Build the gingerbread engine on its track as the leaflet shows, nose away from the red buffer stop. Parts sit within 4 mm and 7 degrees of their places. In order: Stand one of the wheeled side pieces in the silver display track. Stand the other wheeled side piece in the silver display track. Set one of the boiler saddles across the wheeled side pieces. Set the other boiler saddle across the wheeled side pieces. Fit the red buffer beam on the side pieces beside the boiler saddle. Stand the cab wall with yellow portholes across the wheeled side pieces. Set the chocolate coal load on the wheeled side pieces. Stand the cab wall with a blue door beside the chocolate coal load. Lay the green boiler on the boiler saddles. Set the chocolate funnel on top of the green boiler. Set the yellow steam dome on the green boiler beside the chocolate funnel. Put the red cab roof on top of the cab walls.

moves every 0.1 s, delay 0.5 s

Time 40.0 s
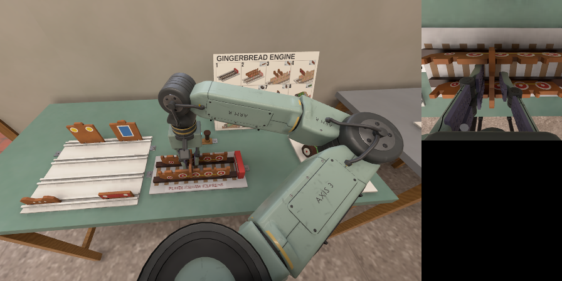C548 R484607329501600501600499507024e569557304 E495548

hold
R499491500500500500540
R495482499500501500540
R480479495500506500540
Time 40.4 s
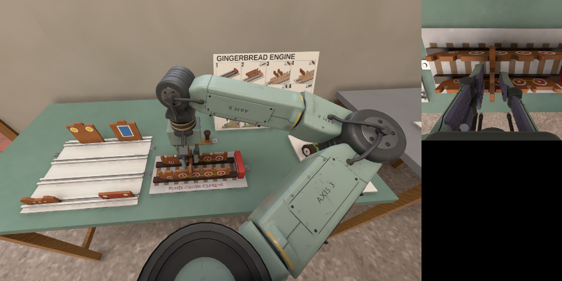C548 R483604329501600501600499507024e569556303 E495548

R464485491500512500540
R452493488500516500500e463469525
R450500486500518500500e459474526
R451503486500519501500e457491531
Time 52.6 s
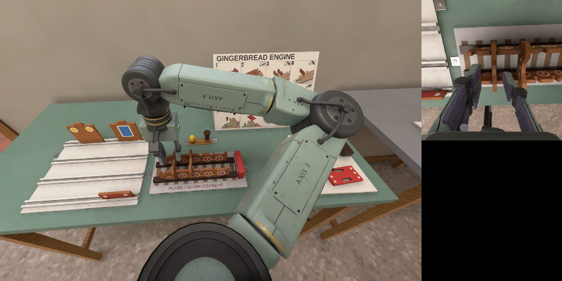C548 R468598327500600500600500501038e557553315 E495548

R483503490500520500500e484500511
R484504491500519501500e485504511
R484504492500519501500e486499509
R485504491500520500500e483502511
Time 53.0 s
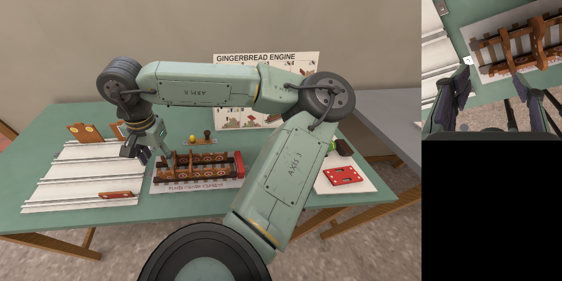C548 R460597323501600501596500474067e550546318 E495548

R485504491500520500500e484504511
R485505492500519501500e484499507
R484504492500520500500e483499508
R484504490500520500500e482506511
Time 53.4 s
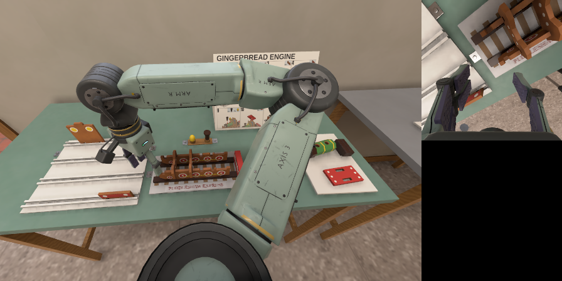C548 R454598319501600500587500451067e543543321 E495548

R484504491500519501500e482502508
R483504491500520501500e482499507
R483504490500520500500e479505510
R482505489500519500500e478505510
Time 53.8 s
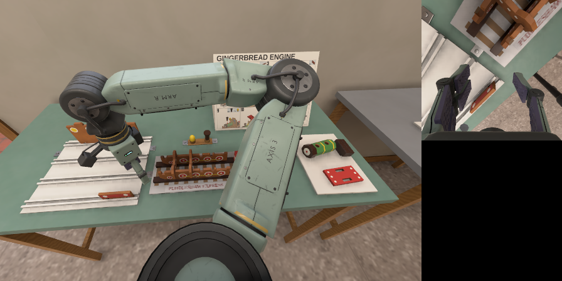C548 R447600315501600500567500426067e537543325 E495548

R481506490500519500500e478498506
R481505489500519501500e476499505
R481506489500518501500e477507508
R485506492500513501500e481508507
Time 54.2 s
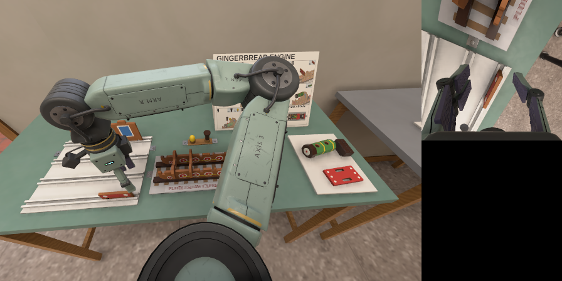C548 R440602311500600500543500410067e529543329 E495548

R491506495500507500500
hold
hold
hold
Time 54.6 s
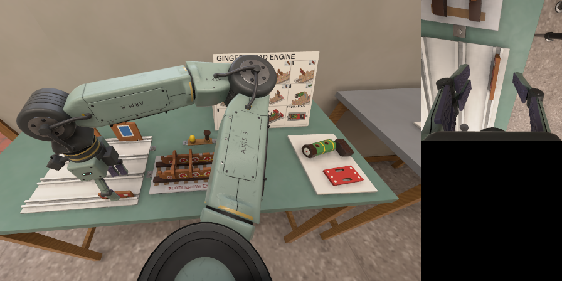C548 R432604307500600499517499401067e520544332 E495548

R499507500500500501460
R499515500500500501460
R499519500500500501460
R500518500500500500462
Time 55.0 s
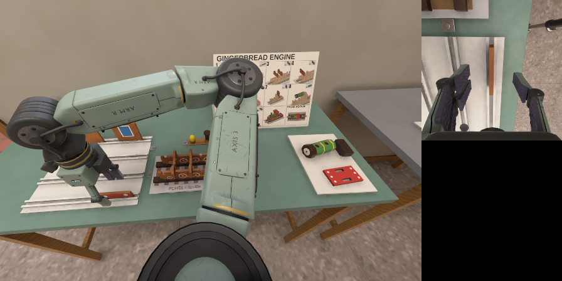C548 R429606305501600499508499400067e514546334 E495548

R500514500
R500509500
hold
hold
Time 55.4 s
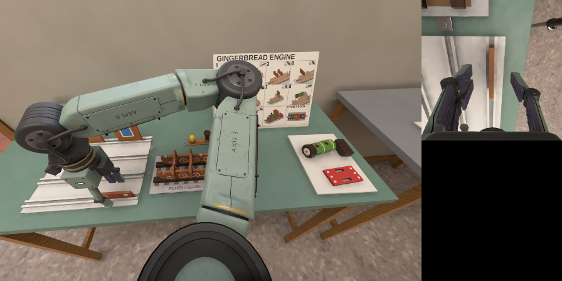C548 R428610305500600499508499400056e514547334 E495548

hold
R500500500500500500487
hold
hold
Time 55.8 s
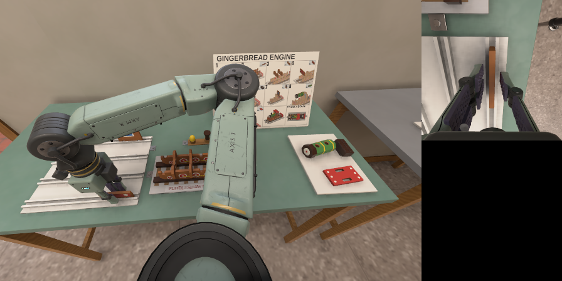C548 R428615305500600499508499400022e513549335 E495548

hold
hold
hold
hold
hold
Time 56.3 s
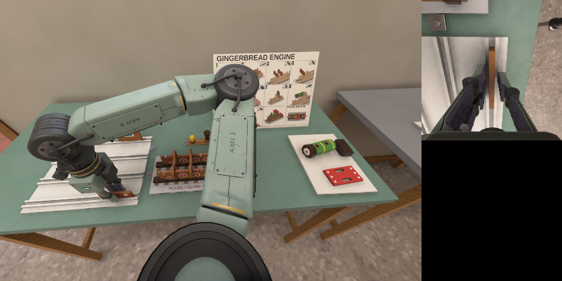C548 R428615305500600499508500400018e513550335 E495548

R500500500500500500507
hold
hold
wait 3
R500500500500500500494
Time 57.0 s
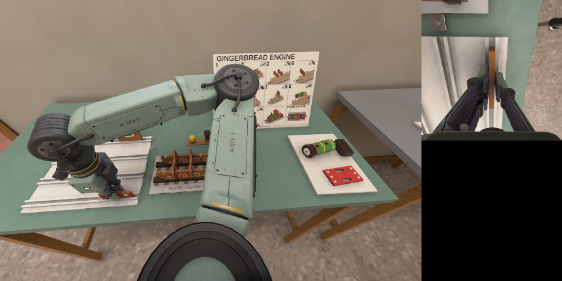C548 R428615305500600499508500400008e513550335 E495548

hold
hold
hold
hold
hold
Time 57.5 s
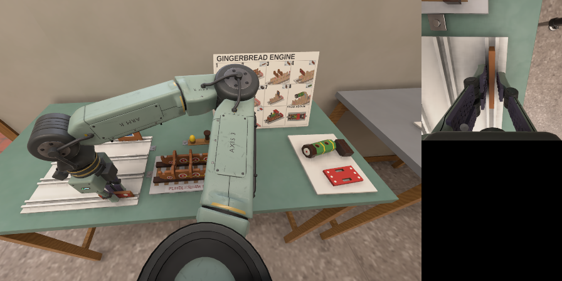C548 R428615305500600499508500400015e513550335 E495548

R500500500500500500505
hold
hold
hold
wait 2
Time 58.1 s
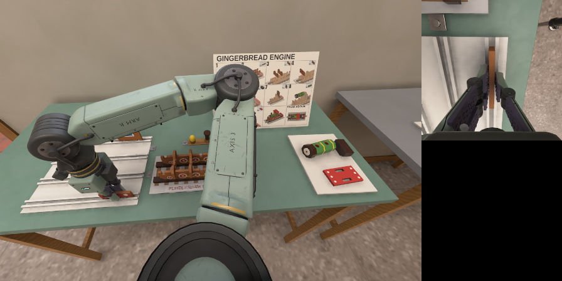C548 R428615305500600499508500400009e513550335 E495548

R500500500500500500540
R500500500500500500540
R500500500500500500540
R500500500500500500538
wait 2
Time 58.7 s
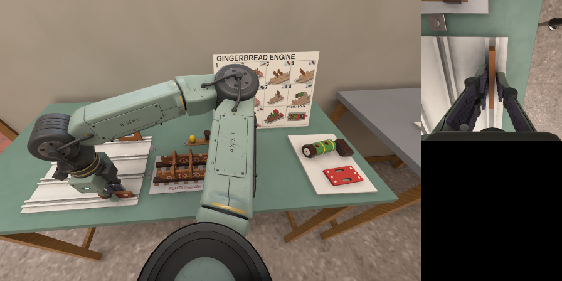C548 R428615305500600499508500400014e513550335 E495548

hold
hold
hold
hold
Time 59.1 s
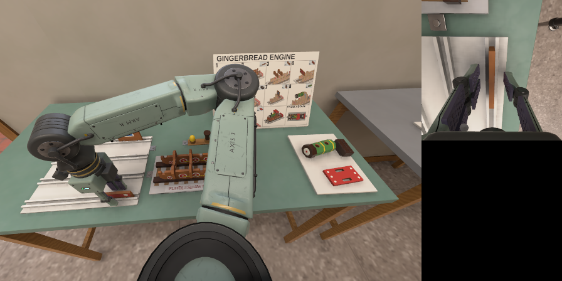C548 R428615305500600499508500400042e513550335 E495548

R500500500500500500460
R500500500500500500460
R500500500500500500460
R500500500500500500461
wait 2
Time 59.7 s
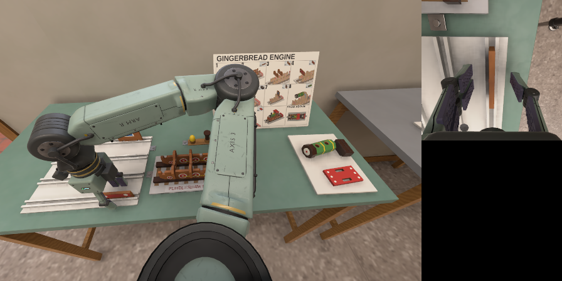C548 R428615305500600499508500400059e513550335 E495548

hold
hold
hold
hold
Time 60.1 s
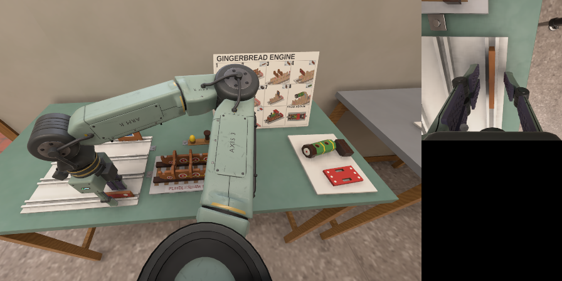C548 R428615305500600499508500400039e513550335 E495548

hold
hold
R500500500500500500493
hold
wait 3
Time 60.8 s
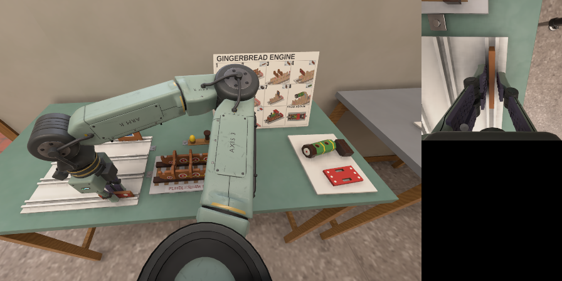C548 R428615305500600499508500400016e513550335 E495548

hold
R500493500
R500488500
R500487500
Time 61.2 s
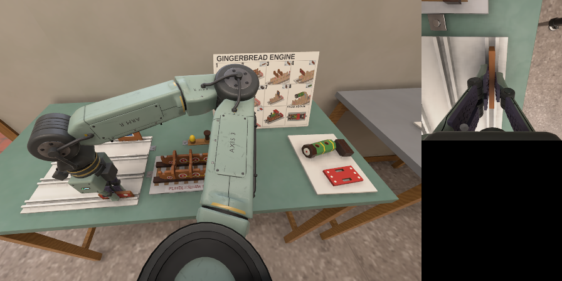C548 R428615305500600499508500400008e513550335 E495548

R500491501
hold
R500499500
hold
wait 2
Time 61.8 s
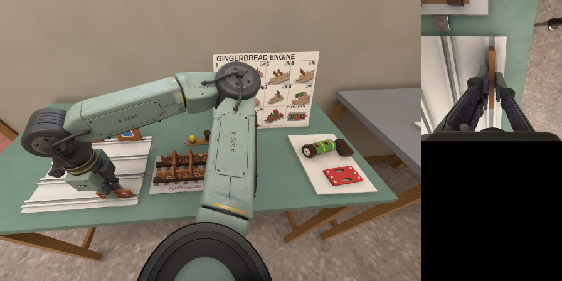C548 R428612305500600500508500400008e514548335 E495548

R506496504501494500500
R512491508500488500500
R516489511500484500500
R516490511500482500500
R515492510500480500500
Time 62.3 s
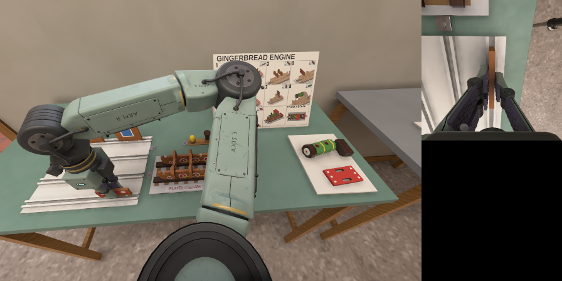C548 R428610305500600499508500400008e514547335 E495548

R515493509500480500500
R514494509500481500500
R513494509500481499500
R513494509500480499500
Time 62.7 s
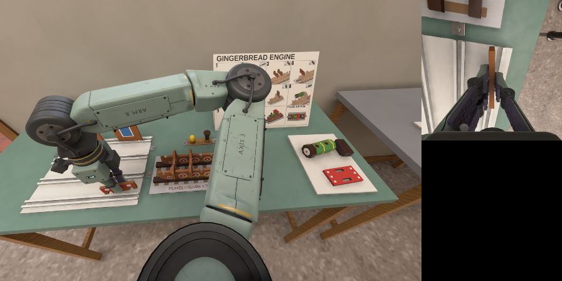C548 R433607308499600500525500403008e519549334 E495548

R513494508500480500500
R513494508500481500500
R513494509500481500500e514494492
R512495509500481500500e515492491
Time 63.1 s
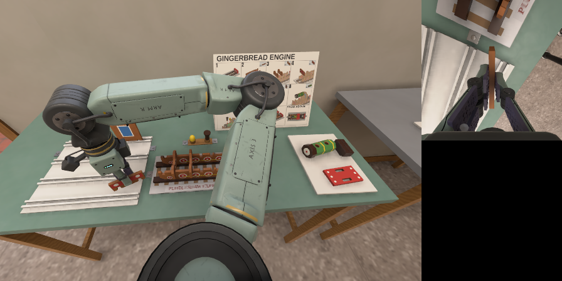C548 R439604312499600500551500414008e526552333 E495548

R512494508500480500500e513497493
R512495508500480499500e512495493
R513495509500480499500e514492491
R513496509500481500500
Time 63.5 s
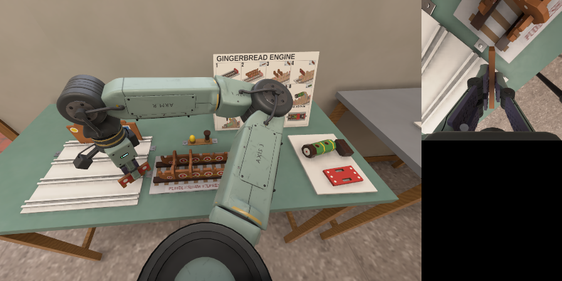C548 R445602315499600500573500431008e532556332 E495548

R514497509500481500500e515500492
R514498509500481500500e515493489
R514499509500481500500
R516501510500480500500
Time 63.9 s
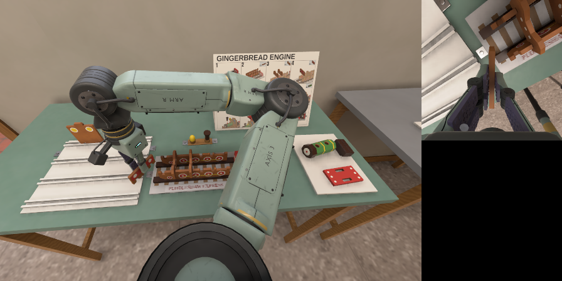C548 R450599319500600500589500455008e538554328 E495548

R516503512500481500500e515507492
R513503509500486500500e513497490
R510503506500491500500e509494491
R505502503500495500500e505496495
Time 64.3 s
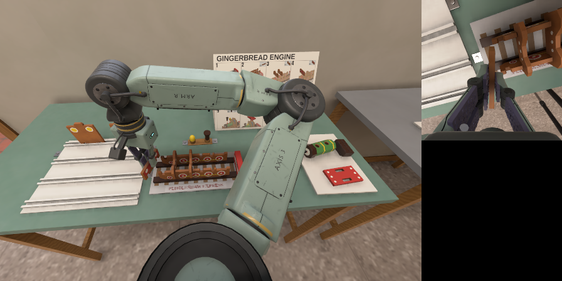C548 R455598323499600500598501481008e544552325 E495548

Re501498498
hold
hold
R500504500501501499500
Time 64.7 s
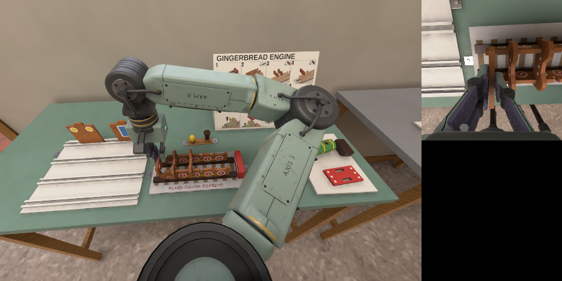C548 R461599327499600499600501504008e550554321 E495548

R499508500
R499511500501500499500
R500511500
R500511500
R500510500
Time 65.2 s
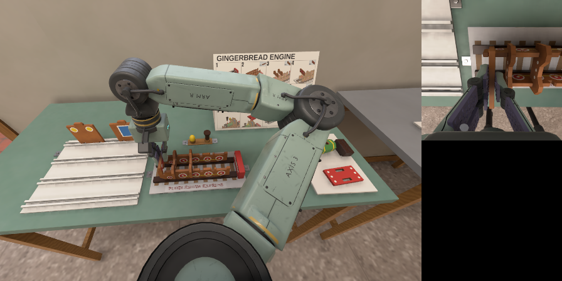C548 R462599327499600499600501507008e551553320 E495548

R500508500
R500505500
R500502500
R500501500
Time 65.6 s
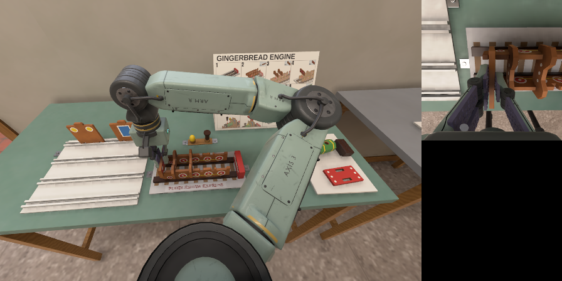C548 R462603327501600500600499507008e551554321 E495548

hold
hold
R500500500500500500513
hold
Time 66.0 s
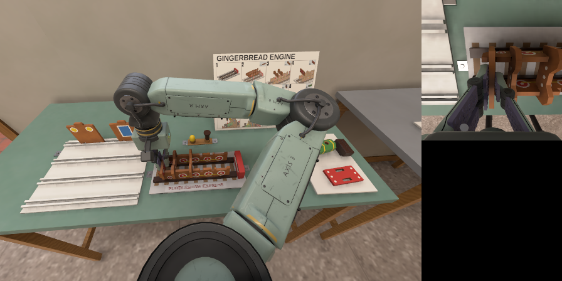C548 R462607327500600500600500507008e551556321 E495548

hold
hold
R500499500
R500493500
R500486500
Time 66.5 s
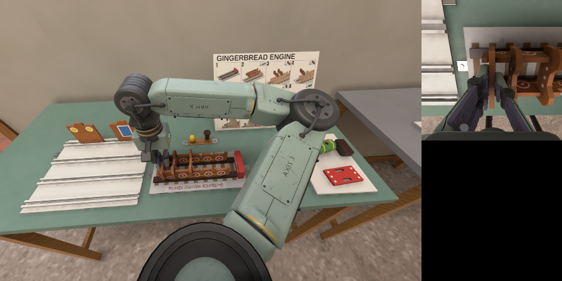C548 R462607327500600501600500507009e551556321 E495548

R500483500
R500484500
R500489500
R500494500
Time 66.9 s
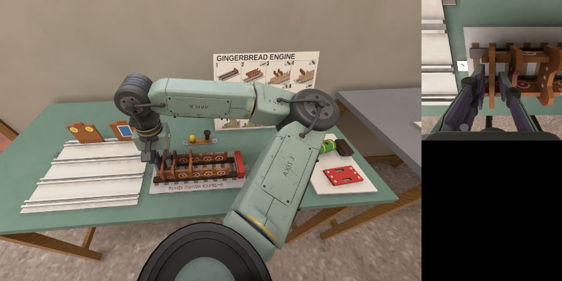C548 R462607327500600500600500507021e551556321 E495548

R500497500
hold
hold
hold
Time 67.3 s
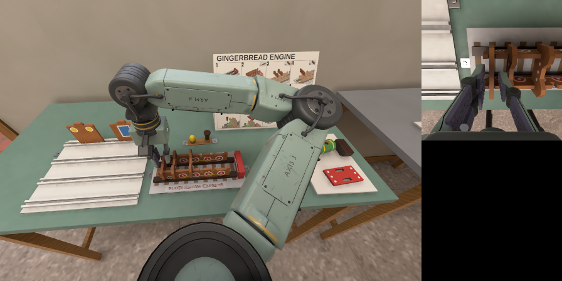C548 R462601327500600501600500507021e551553320 E495548

R492496504500503500540
R483492508500507500540
R471491512500513500540
R464493514500517500540
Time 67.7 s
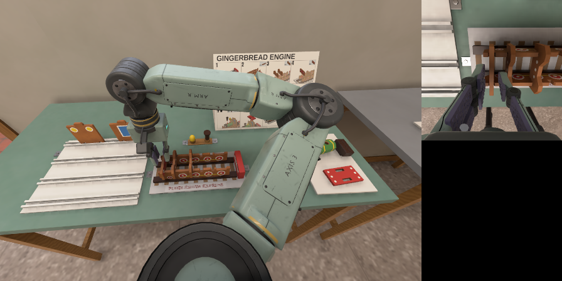C548 R462599327500600501600500507021e551552320 E495548

R461493516500519500500
R463494516501519501500
R466495515501520501500
R467496514501520500500
R468496514500520500500
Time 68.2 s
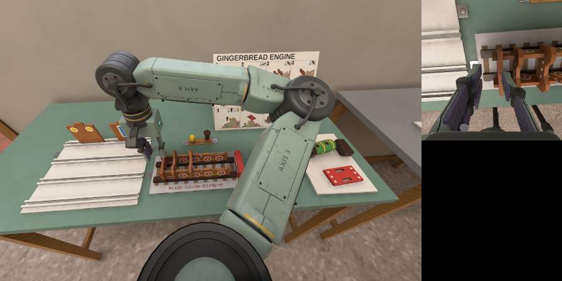C548 R456597330500600500600500497035e544549323 E495548

R469495513501519501500e470498508
R470495513501519501500e471506510
R469496513501519501500e470506509
R470497513500520500500
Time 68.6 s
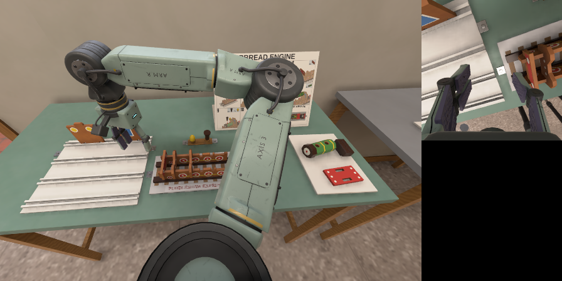C548 R440594336501600500595499470067e529543329 E495548

R471496512501520500500
R470495512501519501500
R470496513501519501500
R469496514501519501500
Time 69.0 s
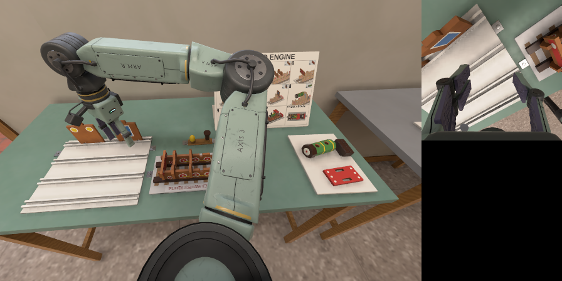C548 R427592342501600500584499445067e516542332 E495548

R468495513501520501500
R467495513501519501500
R467496514501519500500
R464496515501519500500
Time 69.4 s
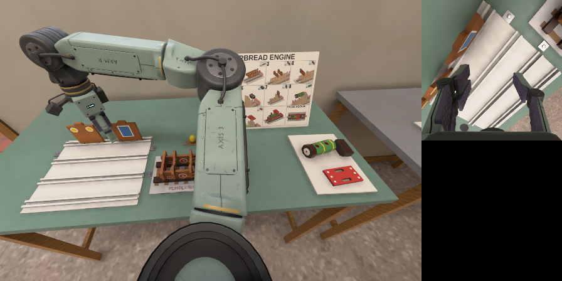C548 R415591347501600500565499424067e503541334 E495548

R463496516501519500500
R465497515501517501500
R469499513501514501500
R479501509501508501500
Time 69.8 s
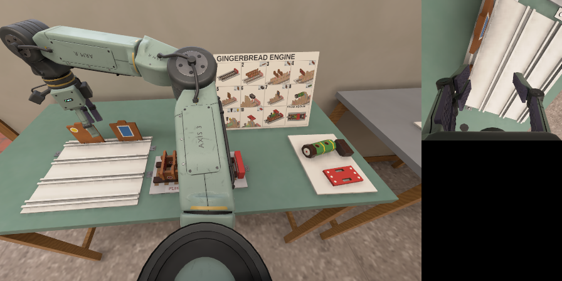C548 R402589353500600500542500409067e489540333 E495548

R488501505501504500500
R496501503501502500500
R499500501
R500500500500500501500
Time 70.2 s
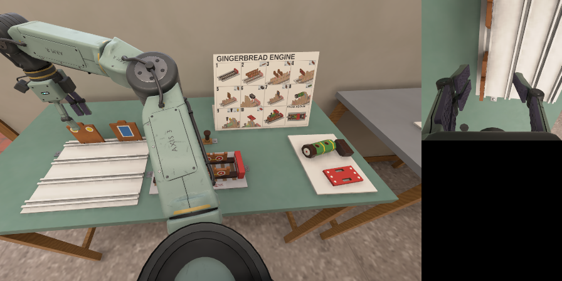C548 R387587359501600499516499401067e471542329 E495548

hold
R500501500500500500460
R500506499500500500460
R500512499500499501460
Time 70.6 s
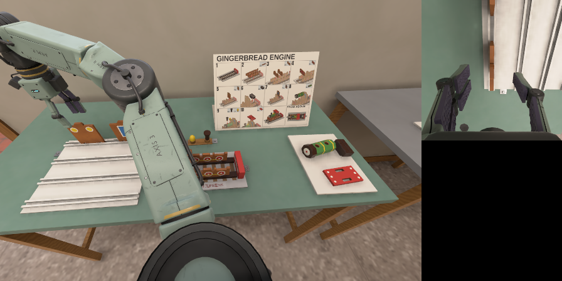C548 R381588362501600500507500400067e463543327 E495548

R500519500499499501461
R500522500
R500520500
R500516500
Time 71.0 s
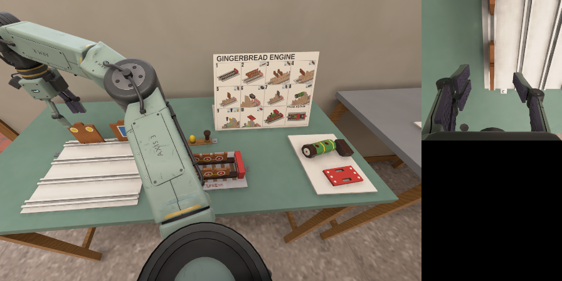C548 R381588362500600500507500400067e463543327 E495548

R500509500
R500505500
R500503500
hold
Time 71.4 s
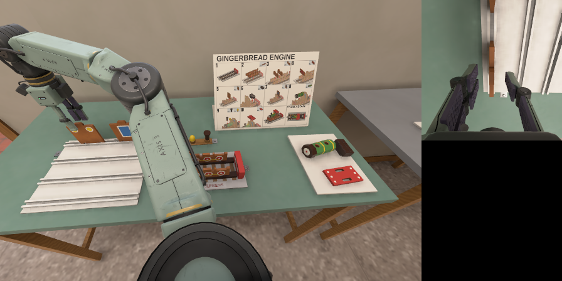C548 R381594361499600499508499400038e465546329 E495548

hold
hold
R500500501500500500485
hold
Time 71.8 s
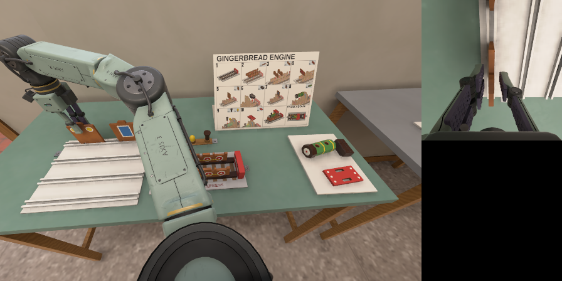C548 R381599361499600499508499400024e466548330 E495548

hold
hold
hold
hold
hold
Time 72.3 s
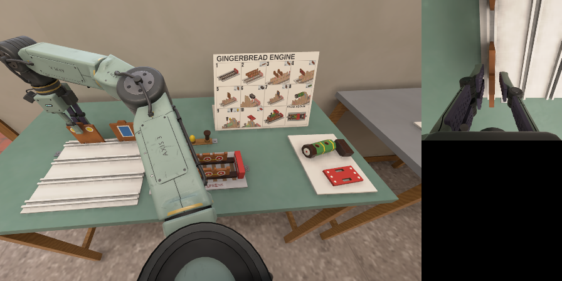C548 R381599362499600499508499400024e466548330 E495548

hold
R500499500500500500507
hold
hold
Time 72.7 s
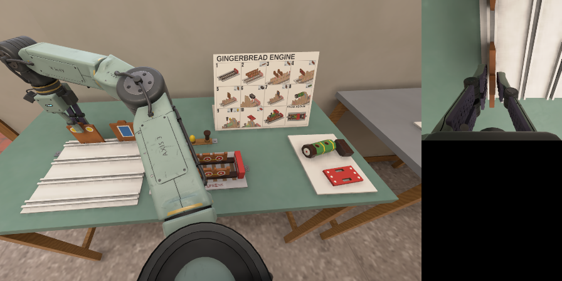C548 R381599362499600499508499400011e466549330 E495548

hold
hold
hold
R500501500500500500494
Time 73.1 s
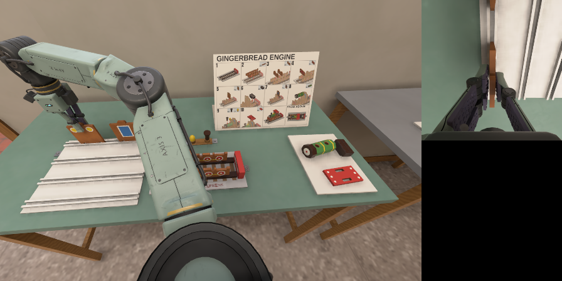C548 R381599362499600499508499400013e466549330 E495548

hold
R500500500
hold
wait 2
R500500500500500500505
